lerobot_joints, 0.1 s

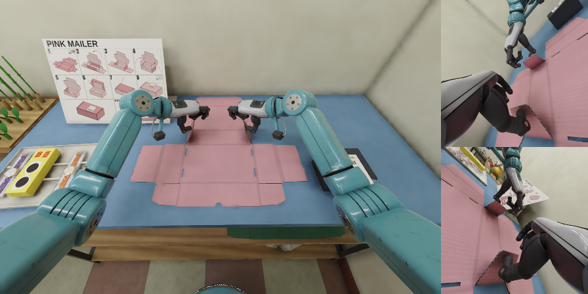R joints 54 12 -24 75 56 -62 -43, 662 -73 64, 27 20 -94, 47 83 31, 28, tips 20 17 106, 16 77 108, 6 44 75. L joints 53 12 -22 77 55 -63 -43, 660 83 66, 28 -20 -94, -48 82 -31, 28, tips 20 -17 106, 16 -77 108, 6 -44 74. Torso joints 214. Base. Head 0 50. Camera 186 0 502, 64 0 -77, 0 -100 0
{"right_j1.pos": 54.4, "right_j2.pos": 11.8, "right_j3.pos": -24.4, "right_j4.pos": 74.7, "right_j5.pos": 55.7, "right_j6.pos": -62.0, "right_j7.pos": -43.5, "right_grip.pos": 29, "right_thumb_x.pos": 19.9, "right_thumb_y.pos": 17.3, "right_thumb_z.pos": 106.4, "right_index_x.pos": 16.1, "right_index_y.pos": 77.2, "right_index_z.pos": 107.6, "right_middle_x.pos": 5.9, "right_middle_y.pos": 43.6, "right_middle_z.pos": 74.7, "left_j1.pos": 53.0, "left_j2.pos": 12.1, "left_j3.pos": -22.1, "left_j4.pos": 76.7, "left_j5.pos": 54.7, "left_j6.pos": -63.3, "left_j7.pos": -43.3, "left_grip.pos": 29, "left_thumb_x.pos": 19.5, "left_thumb_y.pos": -17.2, "left_thumb_z.pos": 106.4, "left_index_x.pos": 16.0, "left_index_y.pos": -77.1, "left_index_z.pos": 107.9, "left_middle_x.pos": 6.4, "left_middle_y.pos": -43.5, "left_middle_z.pos": 74.0, "t1.pos": 213.7, "forward.pos": 0.0, "left.pos": 0.0, "turn_left.pos": 0.0, "pan.pos": 0.0, "tilt.pos": 49.9}

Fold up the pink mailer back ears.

{"right_j1.pos": 52.5, "right_j2.pos": 11.7, "right_j3.pos": -25.7, "right_j4.pos": 71.5, "right_j5.pos": 64.4, "right_j6.pos": -54.1, "right_j7.pos": -47.6, "right_grip.pos": 31, "right_thumb_x.pos": 18.3, "right_thumb_y.pos": 14.9, "right_thumb_z.pos": 106.8, "right_index_x.pos": 16.2, "right_index_y.pos": 76.6, "right_index_z.pos": 107.5, "right_middle_x.pos": 5.9, "right_middle_y.pos": 44.3, "right_middle_z.pos": 74.5, "left_j1.pos": 51.0, "left_j2.pos": 12.3, "left_j3.pos": -23.6, "left_j4.pos": 73.5, "left_j5.pos": 63.4, "left_j6.pos": -55.0, "left_j7.pos": -47.4, "left_grip.pos": 30, "left_thumb_x.pos": 18.9, "left_thumb_y.pos": -14.8, "left_thumb_z.pos": 106.4, "left_index_x.pos": 15.8, "left_index_y.pos": -77.1, "left_index_z.pos": 108.0, "left_middle_x.pos": 6.4, "left_middle_y.pos": -44.2, "left_middle_z.pos": 74.0, "t1.pos": 213.7, "forward.pos": -0.1, "left.pos": -0.1, "turn_left.pos": 0.0, "pan.pos": 0.1, "tilt.pos": 49.9}
